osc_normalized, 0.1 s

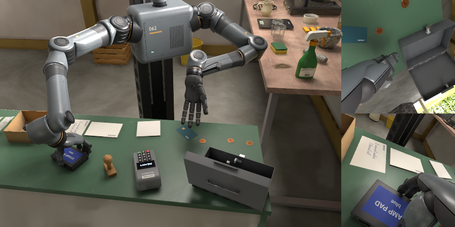R 483 -530 24, -2 -14 -99, -56 82 -11, 71, tips 17 1 123, 27 89 124, 6 89 125, -16 89 121. L 580 -77 201, 83 -49 27, -21 19 96, 28, tips 58 -103 74, 33 -142 96, 6 -153 101, -22 -144 97. Camera 1315 -459 766, -75 29 -60, 38 92 -3

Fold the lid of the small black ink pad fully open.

[0.003, 0.027, 0.002, -0.003, -0.009, -0.108, -0.18, 0.000, 0.000, 0.000, 0.000, 0.000, 0.000, 0.000, 0.000, 0.000, 0.000, 0.000, 0.000, -0.075, -0.116, 0.001, -0.005, -0.020, -0.075, 0.41, 0.000, 0.000, 0.000, 0.000, 0.000, 0.000, 0.000, 0.000, 0.000, 0.000, 0.000, 0.000]
